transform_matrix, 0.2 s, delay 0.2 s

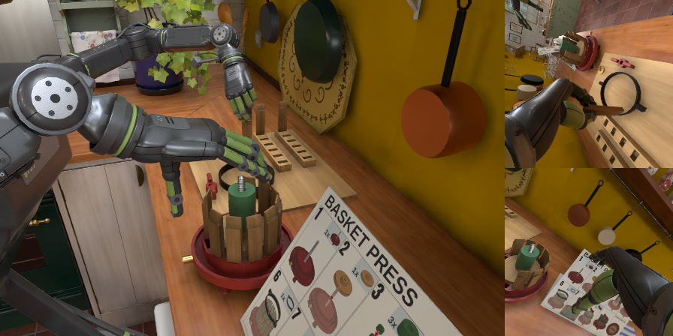R 478 -279 1222, 31 11 -94, 89 32 33, 96, tips 15 -12 123, 21 106 124, 4 106 125, -13 107 122, -28 104 102. L 530 281 1088, 39 -1 -92, 11 99 4, 7, tips 14 -35 124, 24 -56 126, 6 -57 125, -10 -42 56, -22 -41 51. Base. Camera 512 -701 1502, 3 86 -51, 100 -4 -1
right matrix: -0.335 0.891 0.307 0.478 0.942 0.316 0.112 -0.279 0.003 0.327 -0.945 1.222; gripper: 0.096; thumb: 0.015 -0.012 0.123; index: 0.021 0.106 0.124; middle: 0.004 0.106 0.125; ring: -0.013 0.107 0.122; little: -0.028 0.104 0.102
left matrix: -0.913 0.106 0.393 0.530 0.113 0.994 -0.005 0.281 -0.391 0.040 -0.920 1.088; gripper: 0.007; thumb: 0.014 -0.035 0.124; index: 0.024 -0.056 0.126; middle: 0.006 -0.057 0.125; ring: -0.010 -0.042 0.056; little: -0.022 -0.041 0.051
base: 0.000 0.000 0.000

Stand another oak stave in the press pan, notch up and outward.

right matrix: -0.335 0.890 0.308 0.478 0.942 0.316 0.113 -0.279 0.004 0.328 -0.945 1.223
left matrix: -0.818 0.447 0.363 0.482 0.455 0.888 -0.067 0.168 -0.352 0.110 -0.929 1.100; gripper: 0.000; thumb: 0.017 -0.056 0.116; index: 0.022 -0.044 0.122; middle: 0.006 -0.048 0.121; ring: -0.011 -0.042 0.056; little: -0.022 -0.042 0.051
